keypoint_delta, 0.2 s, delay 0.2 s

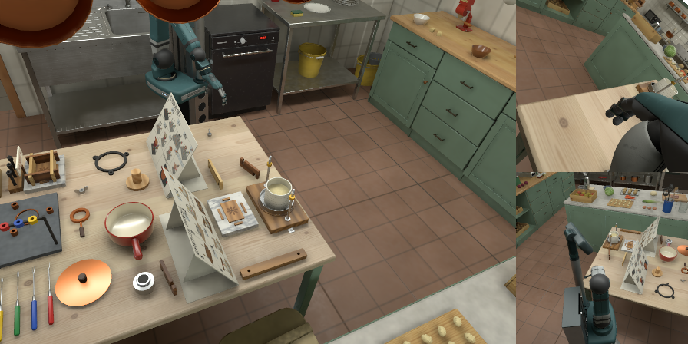R -140 1051 1694, -1 100 1, 77 1 -64, 96, tips 16 -22 118, 22 115 119, 4 115 120. Base. Camera 1201, 6 68 73, 100 -8 0

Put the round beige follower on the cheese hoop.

R500500500500500500500500500t500500500i500500500m500500500 B541502544
